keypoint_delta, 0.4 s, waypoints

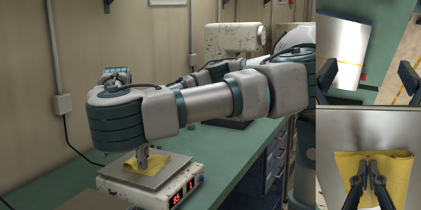R -75 510 1048, 0 100 0, -87 0 49, 3. L -112 379 823, 0 100 1, 92 1 -38, 96. Base. Camera 622, -1 27 96, 100 4 0

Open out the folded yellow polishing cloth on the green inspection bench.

R497471522496499490505500487 L503508522487500503513501497
